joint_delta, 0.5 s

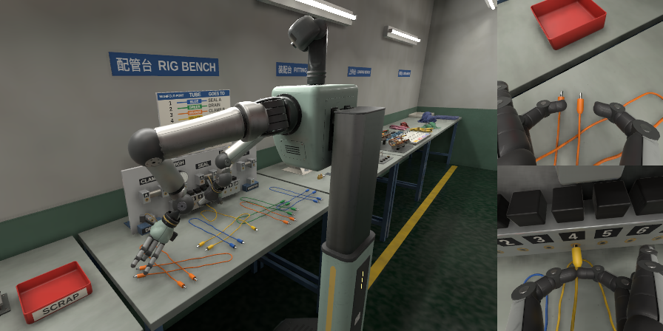R joints 75 -13 -117 69 -57 -47 -98, 581 126 49, 66 0 -75, -1 -100 -1, 0, tips 0 -13 128, 23 91 138, 0 2 129, -23 88 141. L joints 75 71 -120 111 -63 -61 -81, 396 545 56, 28 62 -74, 84 -53 -12, 36, tips 0 28 129, 23 -102 130, 0 -26 131, -23 -102 130. Torso joints 871. Base. Camera -453 863 637, 67 -68 -29, -72 -70 -2

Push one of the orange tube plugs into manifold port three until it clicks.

R503497492467526524472500t500518489i500497502m500477481r500502499 L500496501495499503500500t500499500i500500500m500500500r500500500 B500500500
